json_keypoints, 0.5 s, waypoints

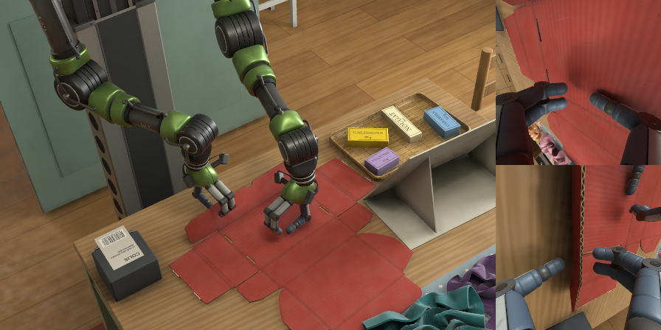R 477 -51 45, 46 9 -88, 87 17 47, 37, tips 0 -27 129, 12 27 130, -12 27 130. L 604 41 19, 11 -60 -79, 4 80 -60, 30, tips 0 24 130, 12 -22 130, -12 -22 130. Base. Camera 1532 -591 1293, -63 38 -68, 57 82 -7
{"right": {"points": [422.6, -62.1, 151.2, 452.8, -55.6, 31.8, 502.1, -46.0, 58.3], "thumb": [0.0, -27.0, 129.0], "index": [11.5, 26.8, 130.1], "middle": [-11.5, 26.8, 130.2]}, "left": {"points": [590.5, 113.5, 114.2, 604.6, 60.9, 4.5, 602.7, 21.4, 34.3], "thumb": [0.0, 24.2, 130.3], "index": [11.5, -22.4, 130.2], "middle": [-11.5, -22.4, 130.2]}, "base": [0.0, 0.0, 0.000]}

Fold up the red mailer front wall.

{"right": {"points": [434.5, -30.2, 155.9, 456.4, -27.9, 36.3, 494.3, -24.5, 50.1], "thumb": [0.0, -18.8, 128.3], "index": [11.5, 18.6, 130.3], "middle": [-11.5, 18.7, 130.4]}, "left": {"points": [590.6, 115.4, 125.8, 604.2, 66.0, 13.2, 602.2, 17.8, 50.6], "thumb": [0.0, 34.7, 134.2], "index": [11.5, -22.9, 130.4], "middle": [-11.5, -22.9, 130.4]}, "base": [0.2, 0.1, 0.000]}
